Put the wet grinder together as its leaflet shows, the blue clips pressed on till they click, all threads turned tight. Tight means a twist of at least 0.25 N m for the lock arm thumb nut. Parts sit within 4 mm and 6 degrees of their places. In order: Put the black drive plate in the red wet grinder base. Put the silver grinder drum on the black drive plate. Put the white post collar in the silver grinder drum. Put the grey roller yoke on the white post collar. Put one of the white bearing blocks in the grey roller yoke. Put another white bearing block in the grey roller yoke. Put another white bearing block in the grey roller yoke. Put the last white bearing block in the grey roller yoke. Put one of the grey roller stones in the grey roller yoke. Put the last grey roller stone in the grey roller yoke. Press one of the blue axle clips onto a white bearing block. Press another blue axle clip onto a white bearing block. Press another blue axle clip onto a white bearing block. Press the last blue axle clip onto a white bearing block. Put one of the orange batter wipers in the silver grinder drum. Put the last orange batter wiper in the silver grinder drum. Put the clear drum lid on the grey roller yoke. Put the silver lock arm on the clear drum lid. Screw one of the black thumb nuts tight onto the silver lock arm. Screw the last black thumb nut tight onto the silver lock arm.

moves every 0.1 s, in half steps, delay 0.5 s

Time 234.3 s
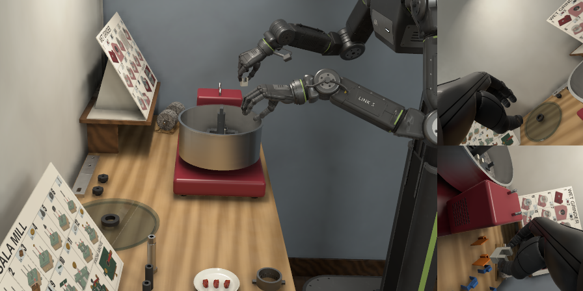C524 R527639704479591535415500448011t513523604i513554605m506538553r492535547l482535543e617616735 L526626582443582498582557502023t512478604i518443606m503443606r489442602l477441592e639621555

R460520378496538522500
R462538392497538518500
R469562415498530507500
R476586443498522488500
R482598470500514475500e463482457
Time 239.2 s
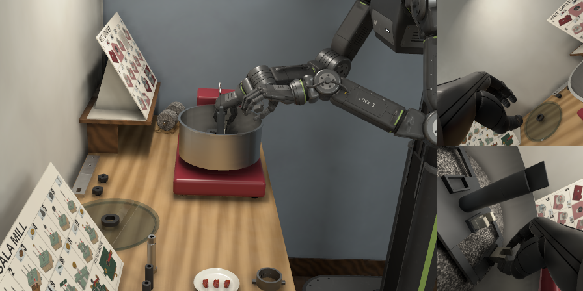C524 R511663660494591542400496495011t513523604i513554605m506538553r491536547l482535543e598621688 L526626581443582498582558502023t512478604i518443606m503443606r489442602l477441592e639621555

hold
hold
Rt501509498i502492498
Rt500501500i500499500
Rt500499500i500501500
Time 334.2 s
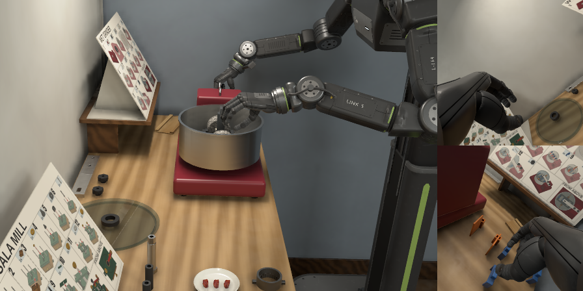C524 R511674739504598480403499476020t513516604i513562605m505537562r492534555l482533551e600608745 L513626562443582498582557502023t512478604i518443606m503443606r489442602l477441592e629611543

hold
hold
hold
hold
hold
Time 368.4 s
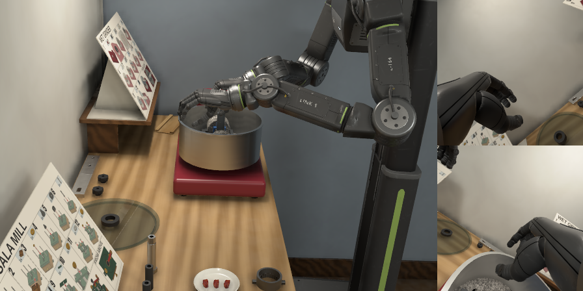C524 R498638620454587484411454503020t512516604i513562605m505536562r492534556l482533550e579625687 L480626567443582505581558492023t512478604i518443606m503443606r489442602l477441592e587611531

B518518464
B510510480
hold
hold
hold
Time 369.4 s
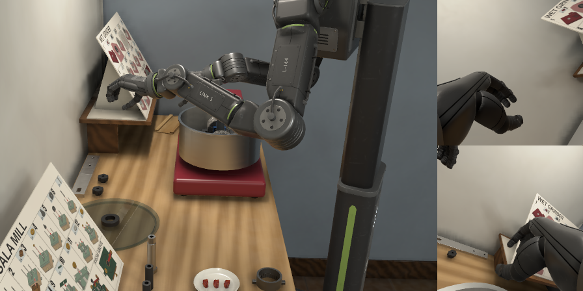C524 R474638637452587498416454529020t512516604i513562605m505536562r492534556l482533550e572626679 L441626592447582522575558468023t512478604i518443606m503443606r489442602l477441592e539611526

hold
hold
hold
hold
R509488522503496495500
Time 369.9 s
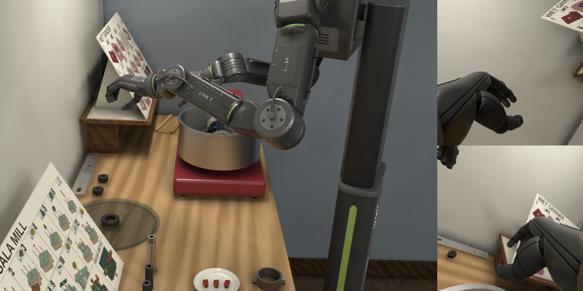C524 R473638637452588498416454529020t512516604i513562605m505536562r492534556l482533550e572625679 L441626592447582522576557468023t512478604i518443606m503443606r489442602l477441592e539611526

R517476547506492492500
R525460578510488484500
R528450602514484479500e496476595
R531446618516482476500e495466613
R531452626519480473500e498456620
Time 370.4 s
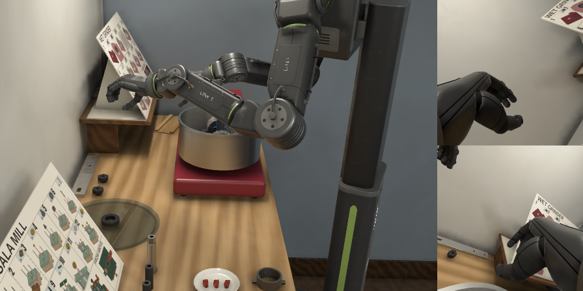C524 R473638637452588498416454529020t512516604i513562605m505536562r492534556l482533550e572625680 L441626592447582522576557468023t512478604i518443606m503443606r489442602l477441592e538611526

R531468633520478471500e505448622
R528484636520478471500e512438620
R522508638521476468500e518434612
R518528637521476468500
R514546632521476468500
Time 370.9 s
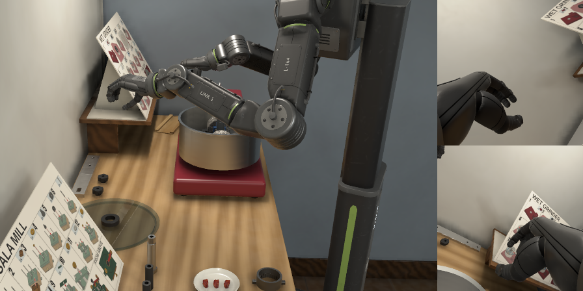C524 R478630655463593501409463517020t512516604i513562605m505536562r492534556l482533550e572621698 L441626592447582522575558468023t512478604i518443606m503443606r489442602l477441592e538611526

R515558627520478469500
R520564624517482474500
R526568622514486479500
R533570620508490487500
R541572617
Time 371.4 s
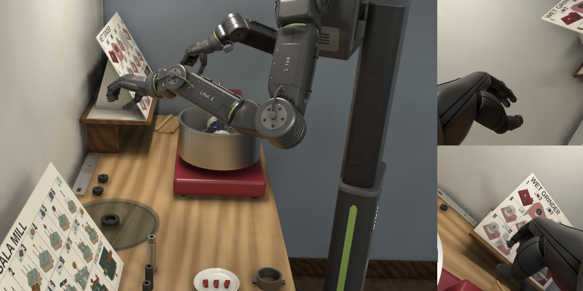C524 R483631682483598511402483497020t512516604i513562605m505536562r492534556l482533550e576608720 L441626592447582522575558468023t512478604i518443606m503443606r489442602l477441592e539611526

R547572615
R550574614
R550574612
R552574612
R552574612
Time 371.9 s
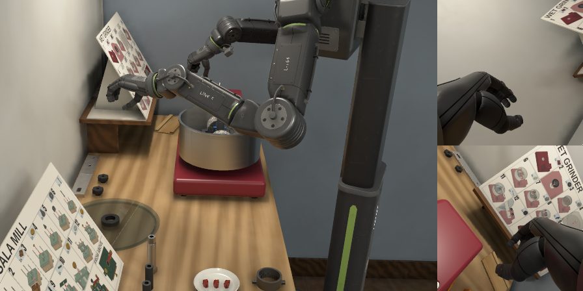C524 R488645708497598520401500484020t512516604i513562605m505536562r492534556l482533550e584600730 L441626592447582522575557468023t512478604i518443606m503443606r489442602l477441592e539611526

R552574612
R551572610
R549570604
R544560595
R536552583
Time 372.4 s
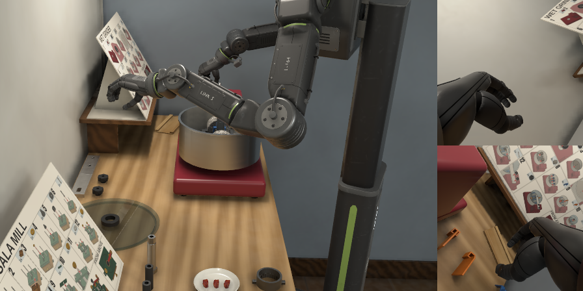C524 R498660731497598520401500484020t512516604i513562605m505536562r492534556l482533550e593594734 L441626592447582522575557468023t512478604i518443606m503443606r489442602l477441592e539611526

R528538562
R519526542
R512512524
hold
hold
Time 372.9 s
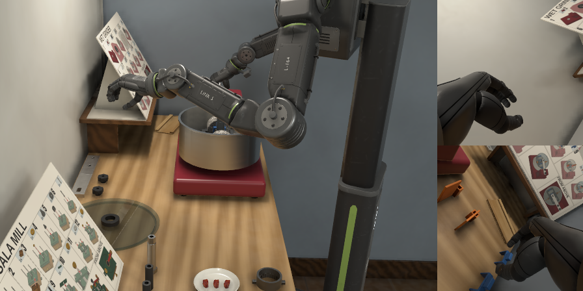C524 R508675753497598520401500484020t512516604i513562605m505536562r492534556l482533550e592592736 L441626592447582522575557468023t512478604i518443606m503443606r489442602l477441592e539611526

hold
hold
hold
hold
R501500496
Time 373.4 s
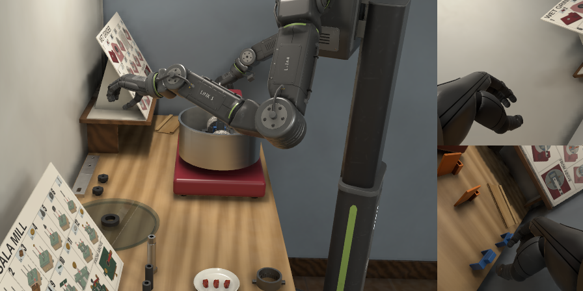C524 R511679760497598520401500484020t512516604i513562605m505536562r492534556l482533550e591594735 L441626592447582522575557468023t512478604i518443606m503443606r489442602l477441592e539611526

hold
hold
R501498497
R501498497
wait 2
R502510499500494500500
R500522500502488499500t500503500i500498500e482516489
R500538500500488500500e474528479
R500548500501492502500t501508499i501493499m500500498r500500498l500500499e468536472
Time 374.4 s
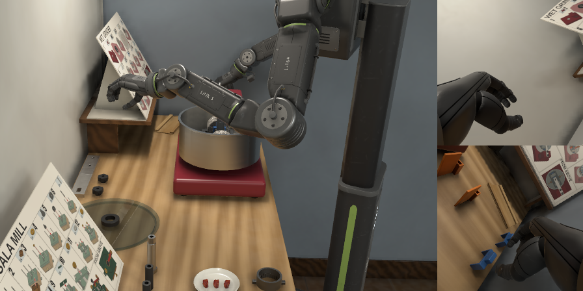C524 R510680760497598520401500484020t512516604i513562605m505536562r492534556l482533550e591594735 L441626592447582522575557468023t512478604i518443606m503443606r489442602l477441592e539611526

R502544499t500504500i500497500m500501500r500499500l500500501e473536473
R502534499t500504500i500497500r500500501
R502520499t499502501i499498501m500500501r500500501l500500501
Rt500503500i500497500
Rt500504500i500496500
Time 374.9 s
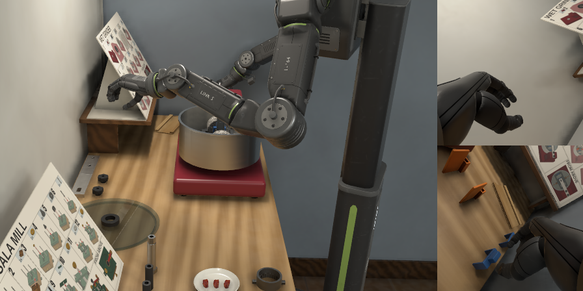C524 R510686760495598520402500478013t513521604i513558605m505536562r492534555l482533549e588598732 L441626592447582522575557468023t512478604i518443606m503443606r489442602l477441592e539611526

Rt500505500i500495500
Rt500503499i500497499
Rt501509497i502491497m500500498r500500498l500500498
Rt501514495i502486495m500500497
Rt501515495r500500497l501500498
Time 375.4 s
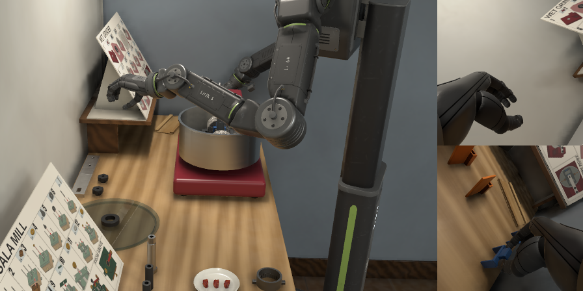C524 R510690760495598520402500478008t513525605i513555605m505536562r492534556l482533550e585601729 L441626592447582522575557468023t512478604i518443606m503443606r489442602l477441592e539611526

R501486497i502486496m500500497l501500498
R500462494t502514496m500500497r500500498
R492432482r500500498l500500498
R486406462m500500497r500500498l500500498
R481390445
R479380433m500500497r500500498l500501498
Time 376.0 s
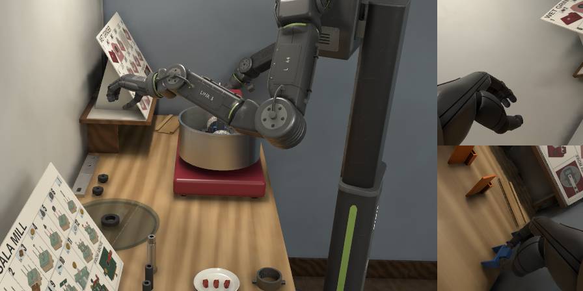C524 R510690760495598520402500478006t512526604i513554605m506537560r492534553l482533548e585601729 L441626592447582522575557468023t512478604i518443606m503443606r489442602l477441592e539611526

R477376427
R475374428
R473374429m500501499r500501498l500501498
R474374431
R473374429
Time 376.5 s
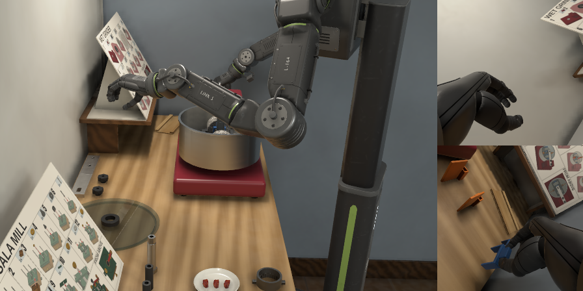C524 R508674755495598521402500478006t513526604i513553605m506537555r492533551l482533546e592588738 L441626592447582522575558468023t512478604i518443606m503443606r489442602l477441592e539611526

R475376426
R480382416r500501499
R487392404
R497410390
R505430377500498500500
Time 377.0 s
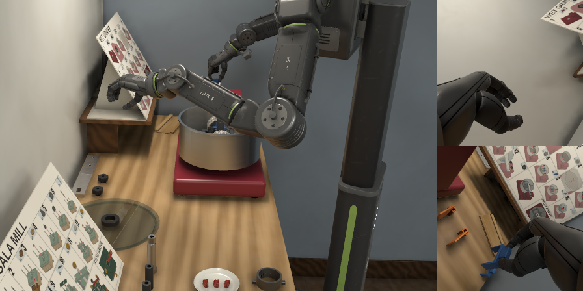C524 R502649740495598521402500478006t513526604i513554605m506538553r492534548l482535543e597579742 L441626592447582522575558468023t512478604i518443606m503443606r489442602l477441592e539611526

R515452367
R524470363
R530484361
R534490360e443552472
R533492364500498500500e433542473
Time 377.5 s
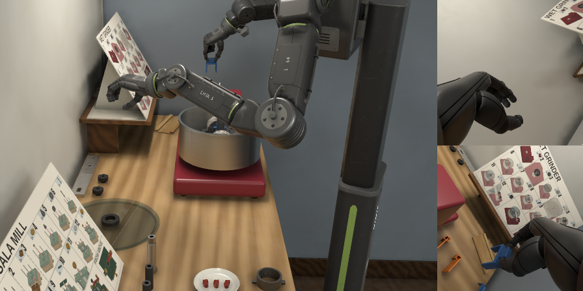C524 R499627722495598521402500478006t513526604i513554605m506538553r492535547l482535543e593578743 L441626592447582522575557468023t512478604i518443606m503443606r489442602l477441592e539611526

R529494371e416516480
R526502376e387466494
R523522380e356426495
R519548387e335404481
R512580410e361438464
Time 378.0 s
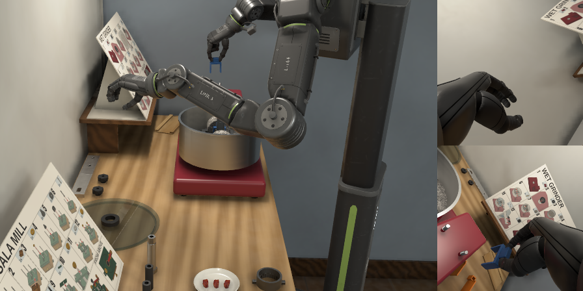C524 R504622693495598521403500477006t513526604i513554605m506538553r492535547l482535543e584587738 L441626592447582522575557468023t512478604i518443606m503443606r489442602l477441592e539611526

R505600436e406490454
R498604461e453530458
R495594477e482542468
R496574489
R496552495500498500500
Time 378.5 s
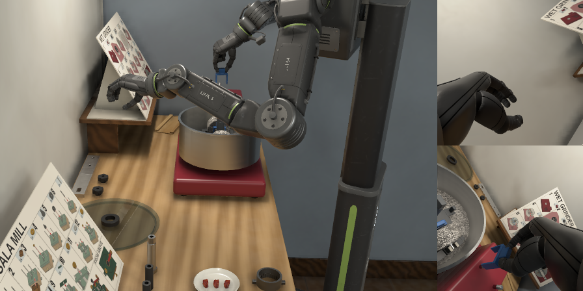C524 R508626668494598521403499477007t513526604i513554605m506538553r492535547l482535543e556577735 L441626592447582522576557468023t512478604i518443606m503443606r489442602l477441592e539611526

R499530498
hold
hold
hold
hold
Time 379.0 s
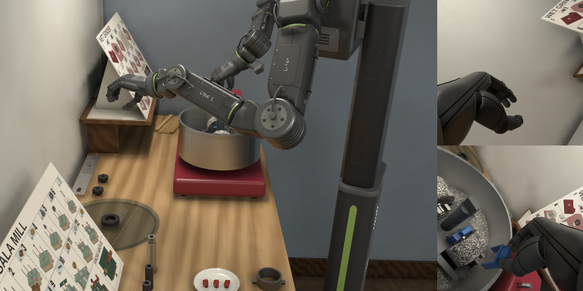C524 R507645660495598521403500477007t513526604i513554605m506538553r492535547l482535543e551584728 L441626592447582522575557468023t512478604i518443606m503443606r489442602l477441592e539611526

hold
hold
R503500501
hold
hold
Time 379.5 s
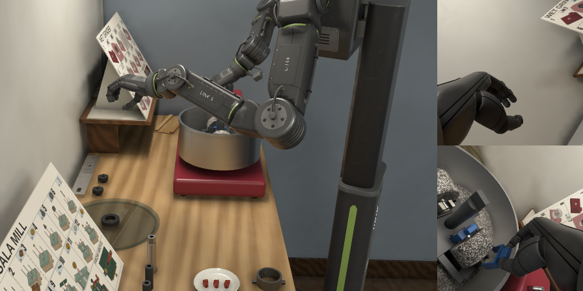C524 R507648660495598521403500476007t513526604i513554605m506538553r492535547l482535543e551584728 L441626592447582522575557468023t512478604i518443606m503443606r489442602l477441592e539611526

R503500501500504500500
R501502502501510502500
R501506502499518504500
R500510500500524506500e474498483
R502512499500522506500e451474478
R502512499500516506500e440458477
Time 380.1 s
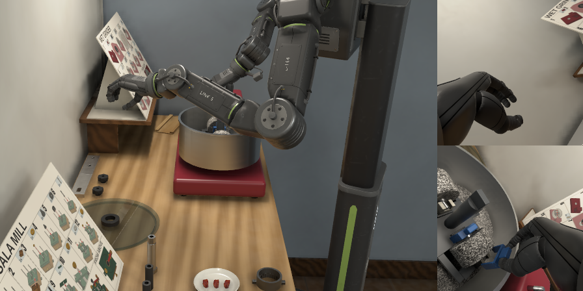C524 R507648660495598521403500476007t513526604i513554605m506538553r492535547l482535543e551585728 L441626592447582522575557468023t512478604i518443606m503443606r489442602l477441592e539611526

R503512501500510506500t503514496r499501500e445454478
R506514505500506506500e452458480
R506514505500504506500e463468482
R506514505500502506500e474480485
R507512502500500506500e477482486
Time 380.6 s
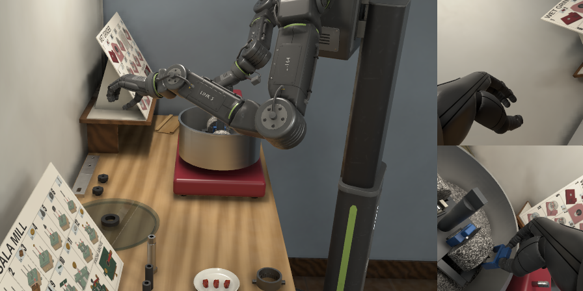C524 R506650660494597522401496489006t513526604i513554605m506538553r492535547l482535543e545583724 L441626592447582522575557468023t512478604i518443606m503443606r489442602l477441592e539611526

R508514498500500506500e462474472
R508514500500500506500e447458458
R506514500500500506500e439450446
R504514501e439448439
R505512503499500504500e445452438
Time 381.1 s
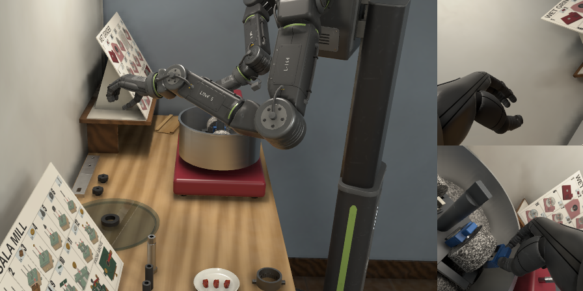C524 R507654661490597522401491492006t514526604i513554605m506538553r491536547l482535543e538577721 L441626592447582522575558468023t512478604i518443606m503443606r489442602l477441592e539611526

R501508504501500504500t500513495i502486495e463468455
R499504504e483484478
R496504501501502497500e497498499
R496504501501502491500e505502509
R496506501502500485500
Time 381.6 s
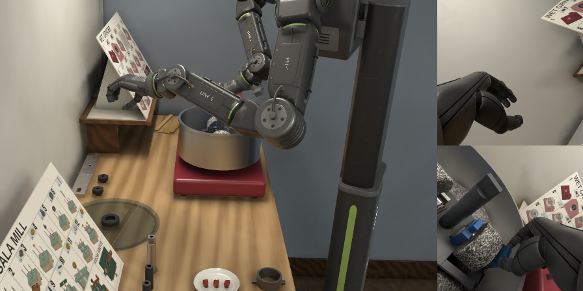C524 R507657661486597521401487492006t514526604i513554605m506538553r491536547l482535543e527568710 L441626592447582522576557468023t512478604i518443606m503443606r489442602l477441592e539611526

R494506500501500483500e509500514
R496506499500500487500
hold
hold
hold
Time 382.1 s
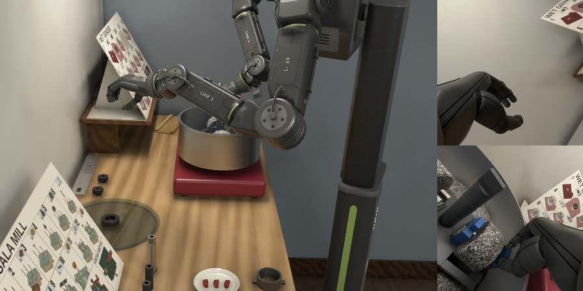C524 R507658661489597522401490493007t513526604i513553605m506538553r491536547l482535543e525567708 L441626592447582522575557468023t512478604i518443606m503443606r489442602l477441592e539611526

R503500501
R503504501
R503508501
R503514501e506514505
R503516501e511522507
R503520501e511524507
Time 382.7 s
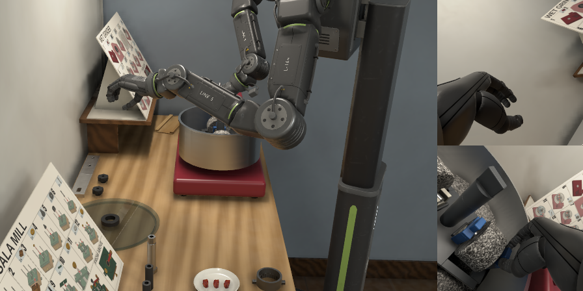C524 R506659661494597522400496493007t513526604i513553605m506538553r491536547l482535543e526567710 L441626592447582522575557468023t512478604i518443606m503443606r489442602l477441592e539611526

R503522503e510524505
R501500502e500500500
R503498501
hold
hold
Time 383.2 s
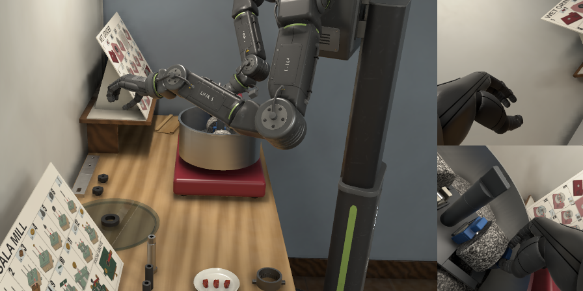C524 R506660661494597522400496493007t512526604i513553605m506538553r491536547l482535543e527569711 L441626592447582522575558468023t512478604i518443606m503443606r489442602l477441592e539611526

hold
hold
R505502503
R505500503e507506508
R505498503e510508512
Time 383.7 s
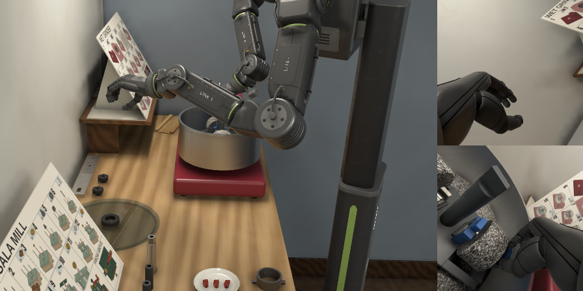C524 R506659661494597522400496493006t512526603i513554605m506538553r491536547l482535543e527569711 L441626592447582522576557468023t512478604i518443606m503443606r489442602l477441592e539611526

R505494503e513510515
R503494503e513510515
Rt500514496e509508510
R503496503
hold
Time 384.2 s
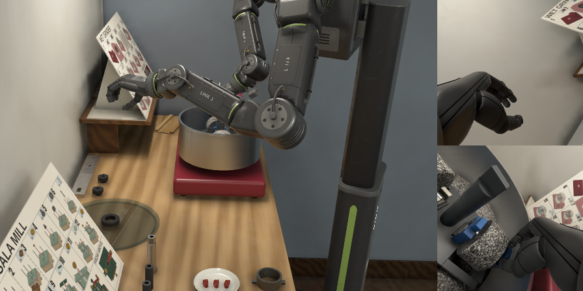C524 R506659661494597522400496493007t513526604i513554605m506538553r491536547l482535543e528569712 L441626592447582522575557468023t512478604i518443606m503443606r489442602l477441592e539611526

R503496501500500500500
hold
hold
hold
R503500503t500508498i501493498
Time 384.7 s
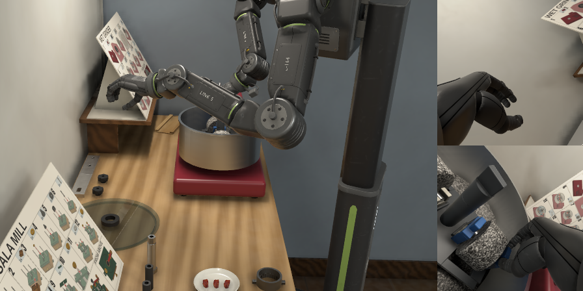C524 R506659661495597522400496493007t513526604i513553605m506538553r491536547l482535543e529571713 L441626592447582522575557468023t512478604i518443606m503443606r489442602l477441592e539611526

Rt500501500i500499500
Rt500499500i500501500
R503500501t500499500i500501500
Rt500498500i500502500
Rt500497500i500502500
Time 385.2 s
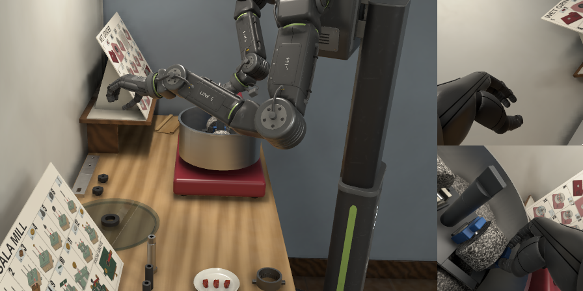C524 R506659661495597522400496493007t513526604i513554605m506538553r491536547l482535543e529571713 L441626592447582522575557468023t512478604i518443606m503443606r489442602l477441592e539611526

Rt500496500i500503500
R503500501i500501500
Rt500497500i500501500m500499503r500499502l500499502
R503494501i500501500m500499506r500499503l500499503
R503474501m500499506r501497504l501498503
R503448501m500500505r500499505l501499504
R503426501i500501500m500500504l500500503e498448515
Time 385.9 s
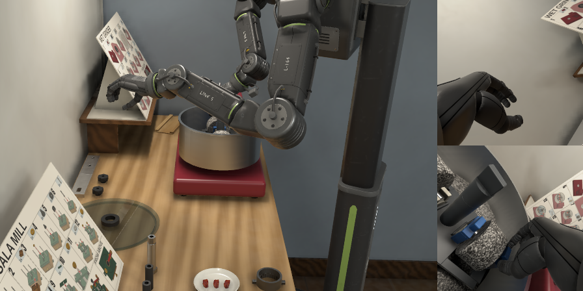C524 R506659661495597522400496493014t513521604i513558605m506538553r491536547l482535543e529571713 L441626592447582522575557468023t512478604i518443606m503443606r489442602l477441592e539611526

R503418501l500500503e498442513
R502428499r500500502e497446511
R502446499
R502468499r500500502l501500501
Rr500500501
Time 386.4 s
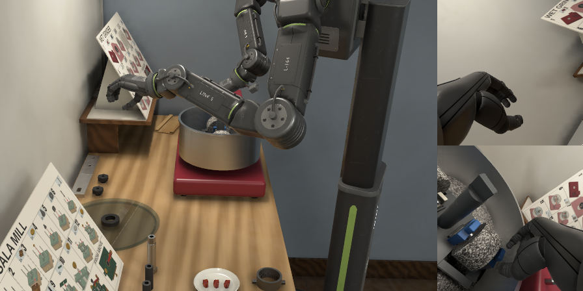C524 R506650661495597522400496493015t513519604i513559605m506536561r491534553l482533548e530566715 L441626592447582522575558468023t512478604i518443606m503443606r489442602l477441592e539611526

hold
hold
hold
R504500501497502505500e497496499
R504500501493506513500e489492485
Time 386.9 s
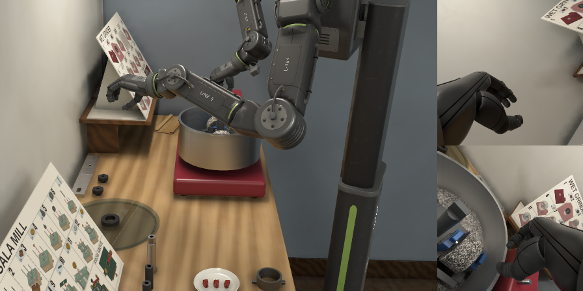C524 R506642661495597522400496493016t513519604i513560605m506536562r491534555l482533550e529559717 L441626592447582522575557468023t512478604i518443606m503443606r489442602l477441592e539611526

R506500500490510520500e457450442
R503498501488510523500e442430409
R499496504491508518500e453436423
hold
hold
hold
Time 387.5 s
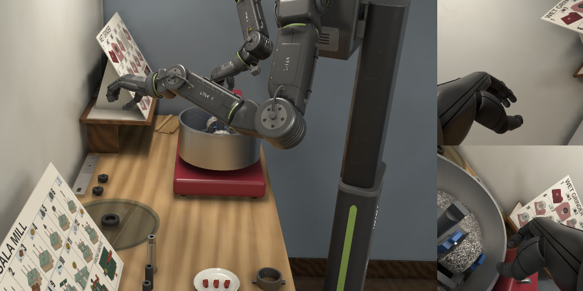C524 R506642661490598519401491495016t513519604i513560605m506536562r491534555l482533550e527557714 L441626592447582522575557468023t512478604i518443606m503443606r489442602l477441592e539611526

hold
hold
hold
hold
R503480518t500497500i500502500e520492536
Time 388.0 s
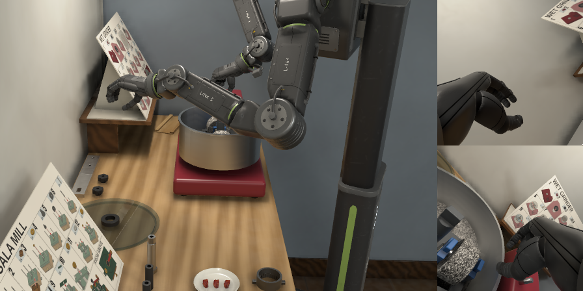C524 R506642661483597516401483499016t513519604i513560605m506536562r491534555l482533550e521549705 L441626592447582522575557468023t512478604i518443606m503443606r489442602l477441592e539611526

R504462539e536474560
R506444572e563452595
R507438596502500499500e594450619
R507454617512498498500e617468631
R507478628522494495500e631498624
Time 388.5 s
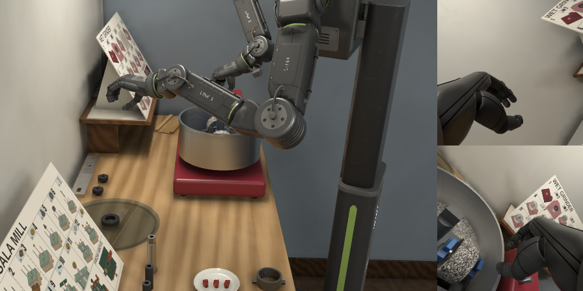C524 R506641661483597516401483499016t513519604i513560605m506536562r491534555l482533550e522549706 L441626592447582522576557468023t512478604i518443606m503443606r489442602l477441592e539611526

R505508635529492493500e629526604
R505530635531492492500e621538586
R505542635531492492500e611542566
R505546635531492492500e600540550
R504548633531492492500e592544540
